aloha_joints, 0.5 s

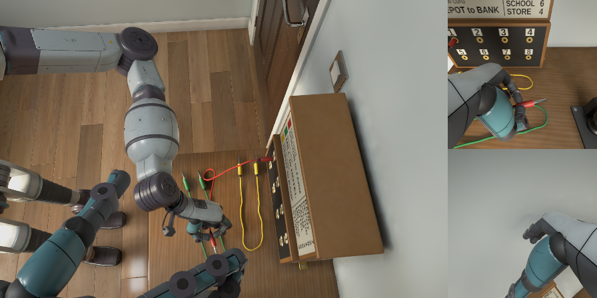R joints 97 54 -35 129 -125 82 -63, 601 -157 761, 58 74 -34, 81 -56 17, 119, tips 21 -14 152, 30 130 154, 6 130 155. L joints 67 30 -78 114 25 -78 114, 619 -91 78, 5 -49 -87, -92 -36 14, 0, tips 25 -53 133, 27 -80 135, 9 -55 78. Torso joints 545. Base. Camera 649 -205 1078, 1 37 -93, 100 3 2
[1.163, 0.522, -1.364, 1.989, 0.433, -1.366, 1.990, 0.00, 0.025, -0.053, 0.133, 0.027, -0.080, 0.135, 0.009, -0.055, 0.078, 1.688, 0.948, -0.611, 2.244, -2.189, 1.424, -1.099, 1.00, 0.021, -0.014, 0.152, 0.030, 0.130, 0.154, 0.006, 0.130, 0.155, 0.545, 0.000, 0.000, 0.000]

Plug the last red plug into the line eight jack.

[1.153, 0.386, -1.308, 1.875, 0.401, -1.615, 2.245, 0.00, 0.027, -0.066, 0.125, 0.029, -0.067, 0.129, 0.009, -0.055, 0.078, 1.685, 0.948, -0.611, 2.244, -2.190, 1.422, -1.099, 1.00, 0.021, -0.014, 0.152, 0.030, 0.130, 0.154, 0.006, 0.130, 0.155, 0.546, 0.000, 0.000, 0.000]
